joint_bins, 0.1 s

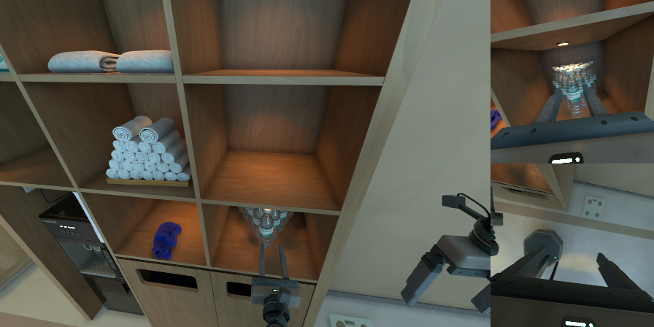R joints -22 115 20 138 -77 71 -125, 383 -385 1204, 0 0 -100, 0 -100 0, 128. L joints 15 6 -66 112 -63 -76 67, 569 -42 1071, 100 3 -5, 3 -100 0, 53. Torso joints 886. Base. Head 6 29. Camera 144 6 1638, 87 9 -48, 10 -99 0

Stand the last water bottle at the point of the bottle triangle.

done
